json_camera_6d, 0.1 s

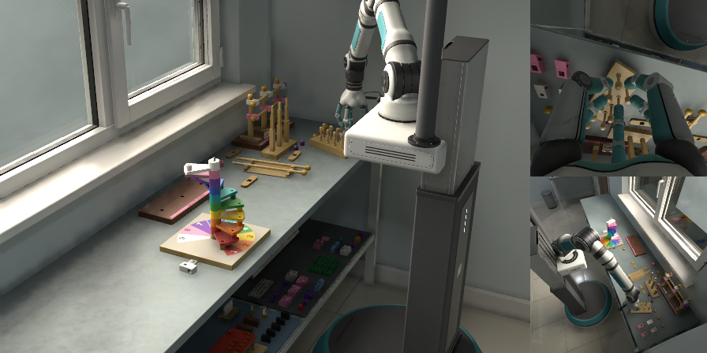R 330 -191 2906, 0 91 41, -92 16 -35, 39, tips 0 -27 146, 26 -8 147, 16 22 146, -16 22 146, -26 -8 146. Base. Camera 1865, 0 -91 -41
{"arm": {"position": [0.330, -0.191, 2.906], "rotation": [0.386, 0.379, -0.841, -0.922, 0.159, -0.352], "gripper": 0.039, "thumb": [0.000, -0.027, 0.146], "index": [0.026, -0.008, 0.147], "middle": [0.016, 0.022, 0.146], "ring": [-0.016, 0.022, 0.146], "little": [-0.026, -0.008, 0.146]}, "base": [0.000, 0.000, 0.000]}

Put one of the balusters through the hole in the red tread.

{"arm": {"position": [0.330, -0.185, 2.907], "rotation": [0.386, 0.379, -0.841, -0.922, 0.159, -0.352], "gripper": 0.033, "thumb": [0.000, -0.024, 0.146], "index": [0.022, -0.007, 0.147], "middle": [0.014, 0.019, 0.146], "ring": [-0.014, 0.020, 0.146], "little": [-0.023, -0.007, 0.146]}, "base": [0.000, 0.000, 0.000]}
